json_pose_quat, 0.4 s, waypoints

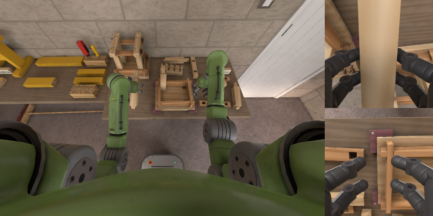R 513 -239 201, -1 0 -100, -3 100 0, 32, tips 18 -24 147, 18 24 146, -18 24 147, -18 -24 147. L 548 173 212, 55 -3 -83, 14 99 6, 35, tips 19 25 146, 18 -26 146, -18 -26 146, -18 25 146. Base. Head 0 63. Camera 95 -1 819, 45 0 -89, 0 -100 0
{"right": {"position": [0.513, -0.239, 0.201], "rotation": [0.005, 0.013, -1.000, -0.002], "gripper": 0.032, "thumb": [0.018, -0.024, 0.147], "index": [0.018, 0.024, 0.146], "middle": [-0.018, 0.024, 0.147], "ring": [-0.018, -0.024, 0.147]}, "left": {"position": [0.548, 0.173, 0.212], "rotation": [0.289, 0.078, 0.954, 0.008], "gripper": 0.035, "thumb": [0.019, 0.025, 0.146], "index": [0.018, -0.026, 0.146], "middle": [-0.018, -0.026, 0.146], "ring": [-0.018, 0.025, 0.146]}, "base": [0.000, 0.000, 0.000], "head": [0.000, 1.100]}

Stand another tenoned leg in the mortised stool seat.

{"right": {"position": [0.513, -0.239, 0.200], "index": [0.018, 0.024, 0.147]}, "left": {"position": [0.551, 0.084, 0.280], "rotation": [0.489, 0.037, 0.871, 0.005], "gripper": 0.021, "thumb": [0.019, -0.003, 0.134], "index": [0.018, 0.014, 0.126], "middle": [-0.018, 0.014, 0.126], "ring": [-0.018, -0.013, 0.127]}}
